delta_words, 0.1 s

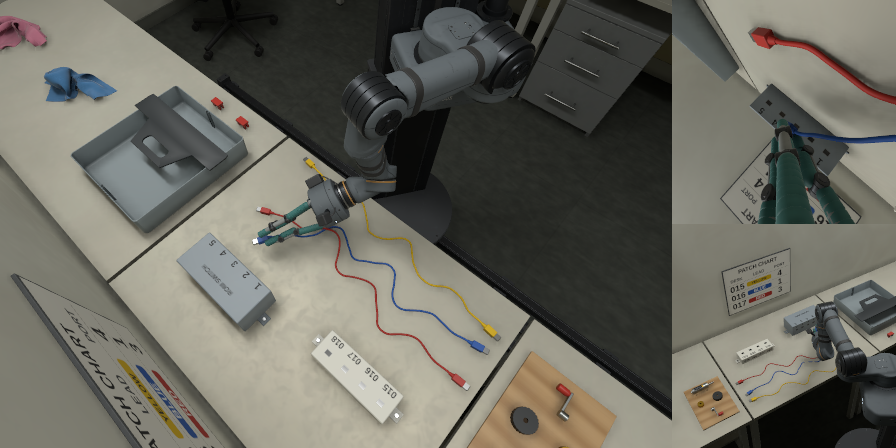R -184 827 418, -89 35 -30, 33 94 11, 18. Base. Camera 899, -2 88 48, 100 2 0

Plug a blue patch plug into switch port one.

R right 17 up 1 near 19 ccw 9 close 9 B500500500
